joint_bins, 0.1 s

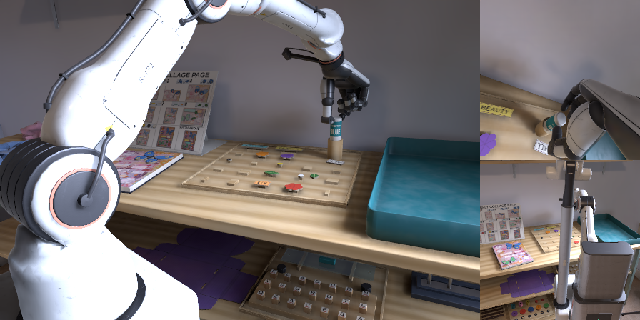R joints -2 39 65 -14 45 -9, 860 42 117, 1 0 -100, 100 0 1, 24, tips 24 35 154, 24 99 156, 9 62 105, -14 57 94, -31 55 84. Torso joints 401. Base. Camera -88 -465 353, 69 66 -31, 68 -73 -4

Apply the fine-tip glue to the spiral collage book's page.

128 128 129 128 127 128 44 128 128 128 128 128 128 128 128 128 128 128 128 128 128 128 128 128 128 128
